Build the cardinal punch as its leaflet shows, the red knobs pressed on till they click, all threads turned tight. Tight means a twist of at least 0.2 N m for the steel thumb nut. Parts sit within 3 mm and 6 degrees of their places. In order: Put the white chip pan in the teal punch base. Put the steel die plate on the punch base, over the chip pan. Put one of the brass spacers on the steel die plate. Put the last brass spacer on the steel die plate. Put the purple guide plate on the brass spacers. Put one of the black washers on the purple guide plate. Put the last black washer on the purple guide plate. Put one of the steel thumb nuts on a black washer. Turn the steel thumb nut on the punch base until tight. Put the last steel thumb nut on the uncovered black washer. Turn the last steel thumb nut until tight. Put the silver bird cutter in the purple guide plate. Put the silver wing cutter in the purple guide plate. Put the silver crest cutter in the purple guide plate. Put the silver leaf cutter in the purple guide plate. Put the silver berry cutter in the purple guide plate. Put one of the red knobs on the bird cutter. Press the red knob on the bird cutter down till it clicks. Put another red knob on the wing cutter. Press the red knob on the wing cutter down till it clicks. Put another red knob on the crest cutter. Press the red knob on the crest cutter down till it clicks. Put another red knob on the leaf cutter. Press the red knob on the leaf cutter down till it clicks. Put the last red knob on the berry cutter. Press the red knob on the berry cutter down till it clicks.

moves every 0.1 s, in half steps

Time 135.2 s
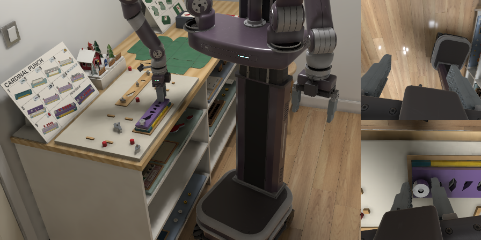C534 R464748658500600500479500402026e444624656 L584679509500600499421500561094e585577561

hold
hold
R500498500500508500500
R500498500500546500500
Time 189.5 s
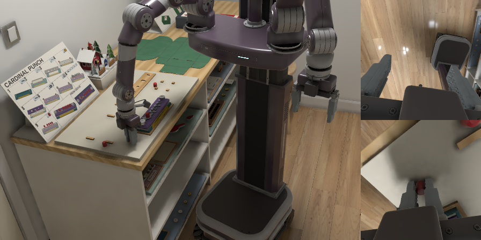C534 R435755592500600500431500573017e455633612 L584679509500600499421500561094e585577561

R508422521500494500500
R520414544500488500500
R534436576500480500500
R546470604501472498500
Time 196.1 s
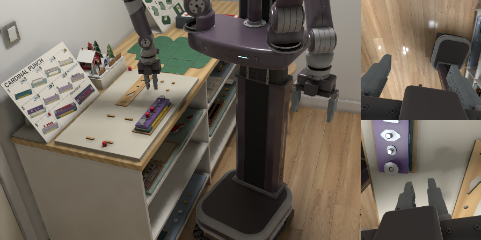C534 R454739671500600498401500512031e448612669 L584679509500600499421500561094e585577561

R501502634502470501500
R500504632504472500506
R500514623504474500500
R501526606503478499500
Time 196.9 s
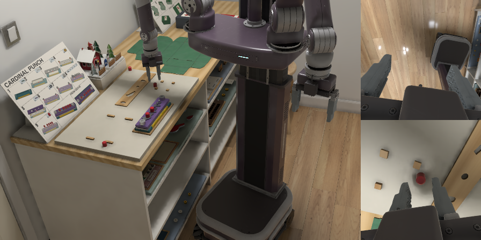C534 R453749703500600499401500487037e456621702 L584679509500600499421500561094e585577561

hold
hold
hold
hold
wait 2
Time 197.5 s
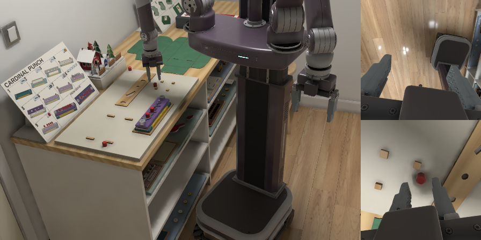C534 R453748703500600500401500487037e456621702 L584679509500600499421500561094e585577561

R501498498
hold
R500500500
hold
R500508500500500500493
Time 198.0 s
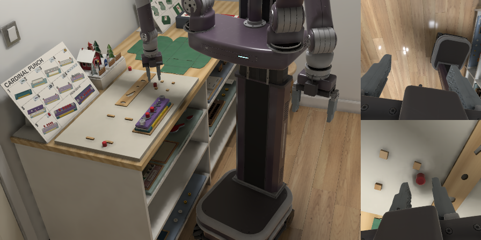C534 R453748703500600500401500487037e456621702 L584679509500600499421500561094e585577561

R502526501
R502536501
R502532501
R500522500
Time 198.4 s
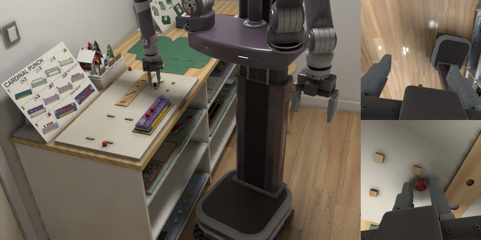C534 R454755703501600500401501487030e455627703 L584679509500600499421500561094e585577561

hold
hold
R503498499
R503500499500500500470
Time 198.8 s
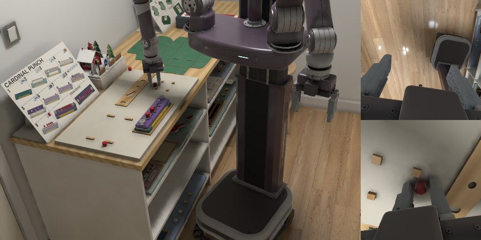C534 R453756703500600500401500487030e454629703 L584679509500600499421500561094e585577561

hold
R500498500
hold
hold
hold
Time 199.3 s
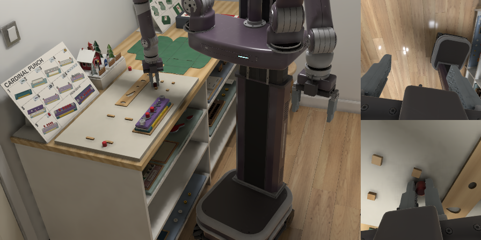C534 R453756703500600500401500487017e454629703 L584679509500600499421500561094e585577561

R502472501
R502444496500502500500
R503422475500508500500
R505416445500514500500
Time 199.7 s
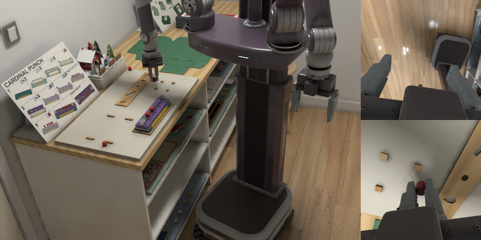C534 R453746701500600500401500490017e456619700 L584679509500600499421500561094e585577561

R506440408498520499500e483442426 Le500500500
R507474382498526499500
R505494371498530499500
R507500367497532501500
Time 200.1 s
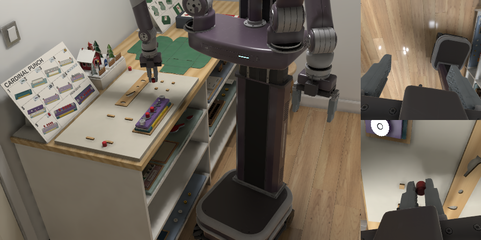C534 R455738679501600501400501507017e450611679 L584679509500600499421500561094e585577561

R508500370497532501500
R511498369496532500500
R510498375496530500500
R509500388496528500500
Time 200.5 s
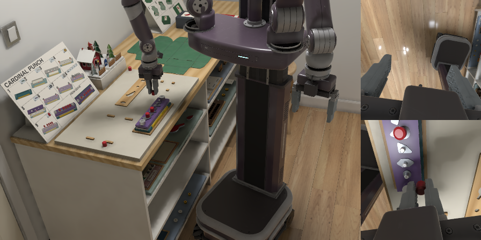C534 R456738652500600501405500530017e450611650 L584679509500600499421500561094e585577561

R506512419496520500500
R503520453498512499500
R501516483
R502506496
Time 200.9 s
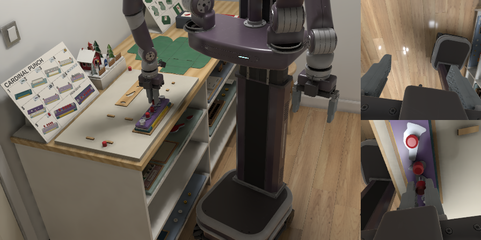C534 R457741640501600501408500540017e452614638 L584679509500600499421500561094e585577561

hold
hold
R502504501
R500512500
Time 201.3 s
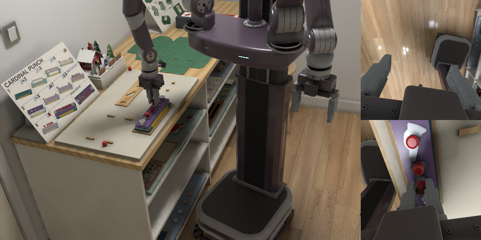C534 R457742640500600500408500540017e452614638 L584679509500600499421500561094e585577561

R500514500
R501510503
R501506503
hold
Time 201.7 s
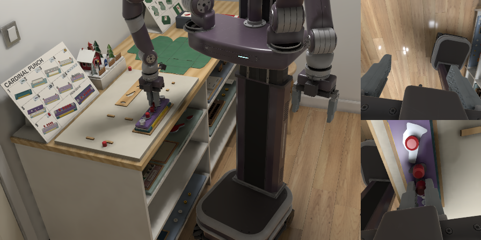C534 R457744640501600500408500540017e451617637 L584679509500600499421500561094e585577561

hold
hold
R499506502
R501514503499500502510
hold
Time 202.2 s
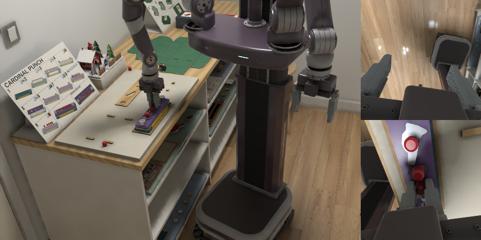C534 R457746640500600500408500540017e450619637 L584679509500600499421500561094e585577561

R502502501
hold
R502496501
R499482502
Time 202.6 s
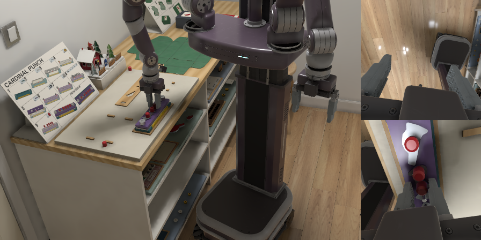C534 R457746640500600500408500540027e450619637 L584679509500600499421500561094e585577561

R499470502
R501478503
hold
R502498501
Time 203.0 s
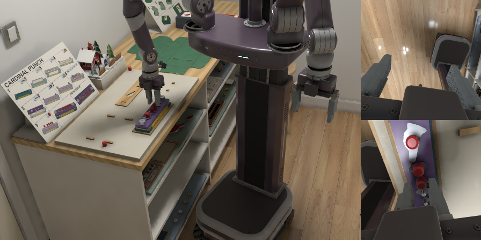C534 R457742640500600500408500540027e451615638 L584679509500600499421500561094e585577561

R500498500500500500473
hold
hold
hold
R501500503
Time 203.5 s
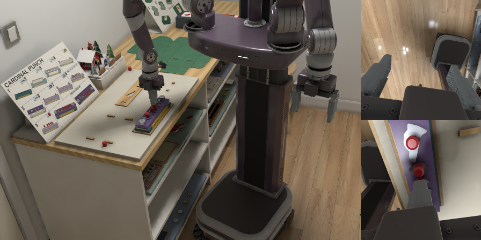C534 R457742639500600500408500540000e452615638 L584679509500600499421500561094e585577561

R501504503
R501510503
R501512503
R500512500
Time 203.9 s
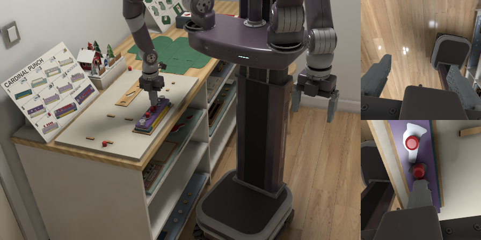C534 R457743640500600500408500540000e451616638 L584679509500600499421500561094e585577561

R499514502
R501516503
R501520503499500497500
R499522502
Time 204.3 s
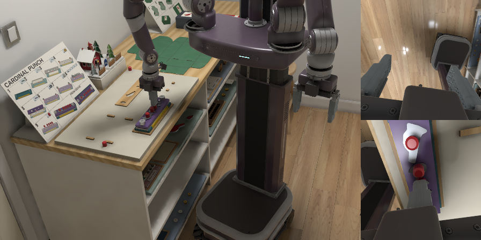C534 R457743640500600500408500540000e451617638 L585679509500600499421500561094e585577561

hold
hold
R501516503
R499506502
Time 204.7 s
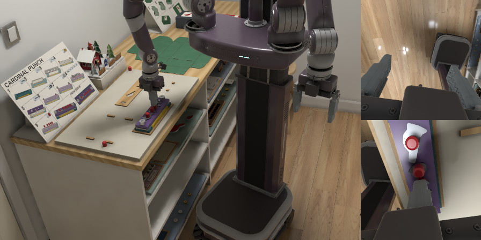C534 R457743640500600500408500540000e451617638 L585679509500600499421500561094e585577561

R494486495
R483466484500500500510
R458468457500500500509
R431486430500500500506
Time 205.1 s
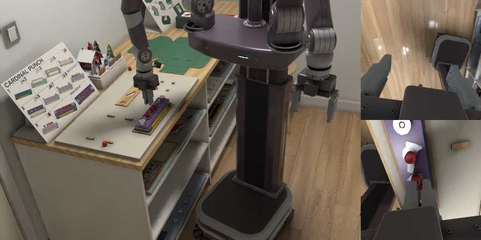C534 R450739633500600500408500540010e453612636 L584679509500600499421500561094e585577561

R414498413500498500500
R409502409500498500507
R408502408
R409500411497500501508
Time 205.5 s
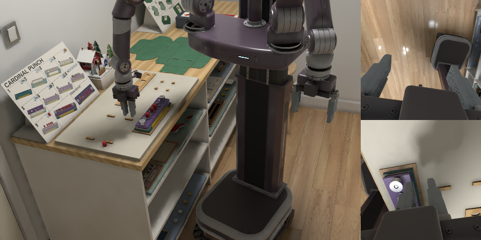C534 R431739613501600501408501539032e451615627 L584679508500600499421500561094e585577561

R408500408
R409502409499500502506
R415514416
R425526427
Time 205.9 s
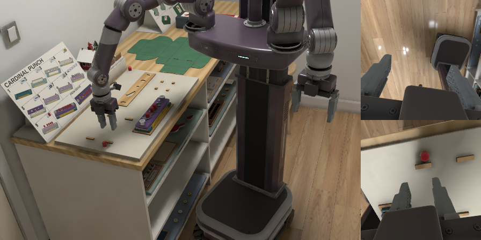C534 R412742594501600501408500539038e447627620 L584679509500600499421500561094e585577561

R455538454
R481540483
R496526498
R499508502
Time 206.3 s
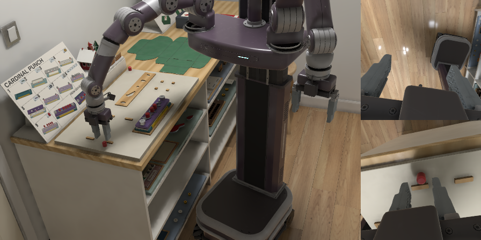C534 R408748590501600501408500539038e446639618 L584679509500600499421500561094e585577562

R501500503
hold
hold
hold
hold
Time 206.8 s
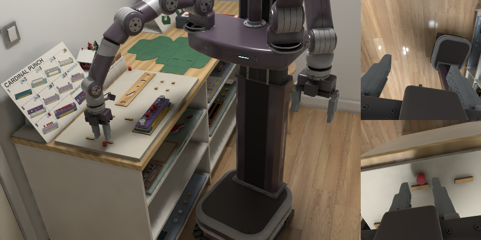C534 R408748590500600500408500539038e446640618 L584679509500600499421500561094e585577561

R501498503
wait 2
R499516502500500500493
R499532502
R501536503
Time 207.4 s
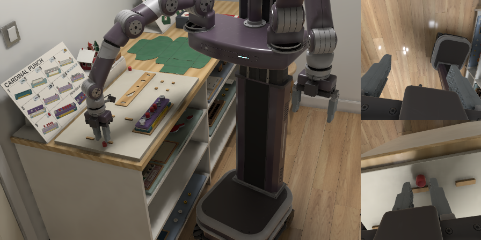C534 R408752590500600500408500539031e446643618 L584679509500600499421500561094e585577561

R501528503
R501516503
hold
hold
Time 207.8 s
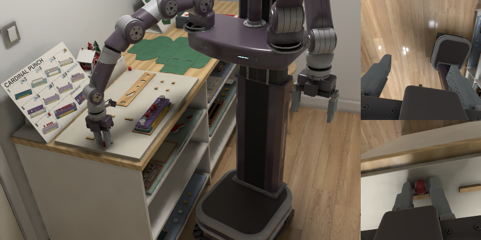C534 R407756590500600500408500539031e446647618 L584679509500600499421500561094e585577561

R502498501500500500470
hold
hold
hold
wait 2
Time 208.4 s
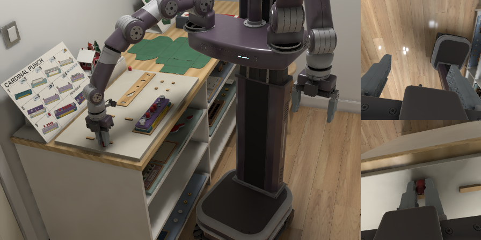C534 R408756590500600500408500539016e446647618 L584679509500600499421500561094e585577561

R501472503
R504444506
R516420518
R536414538
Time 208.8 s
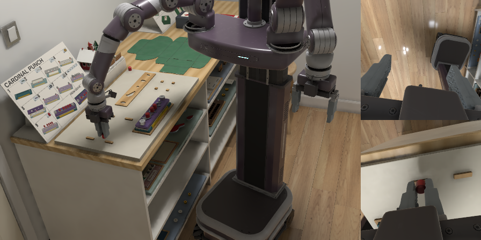C534 R409744592500600500408500539016e446636619 L584679509500600499421500561094e585577561

R559436564
R580468586
R589490595
R590496597501500498500
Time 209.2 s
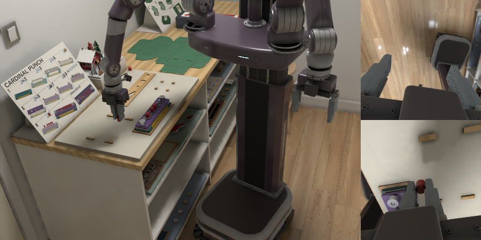C534 R426738610500600500408500539016e450618625 L584679509500600499421500561094e585577561

R588500597
R590500597
R588500597
R590500597e495486540 Le500502500
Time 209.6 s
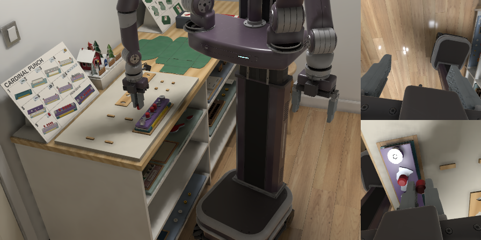C534 R444738630500600500408500539016e452611633 L584679509500600499421500561094e585577561

R588500592
R579502584500502500500
R554512559
R531520534
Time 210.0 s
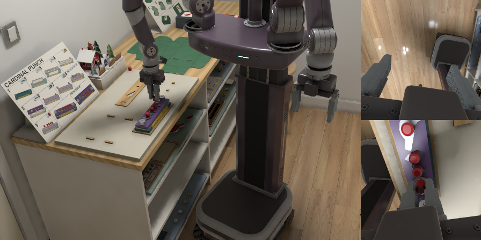C534 R458739645500600500408500540016e451612642 L584679509500600499421500561094e585577561

R513514515
hold
R502500501
hold
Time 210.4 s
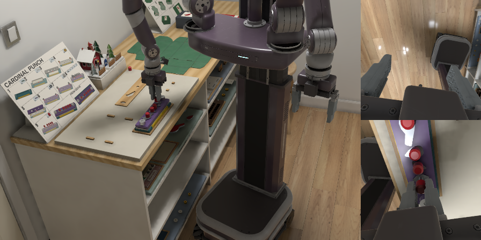C534 R459741645500600500408500540016e450614643 L584679509500600499421500561094e585577561

R501500503
R501506503
R501512503
R502514501
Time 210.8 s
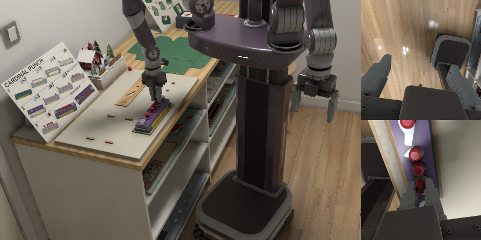C534 R459742646500600500408500540016e449615643 L584679509500600499421500561094e585577561

R502512501
hold
R501502503
hold
hold
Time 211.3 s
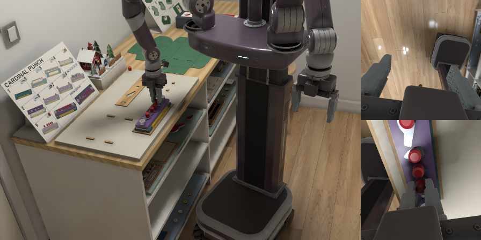C534 R459744646500600500408500540016e449617643 L584679509500600499421500561094e585577561

R501508503
R501514503500500500510
R502510501
hold
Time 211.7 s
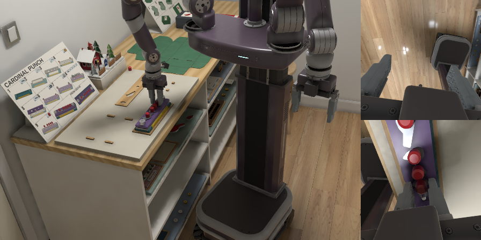C534 R459746646500600500408500540026e448620642 L584679509500600499421500561094e585577561

hold
R501496503
R499484502
R499474502
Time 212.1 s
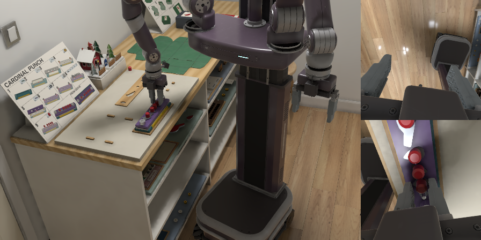C534 R459745646500600500408500540026e448618642 L584679509500600499421500561094e585577561

R502482501
hold
R501498503
R501498503500500500474
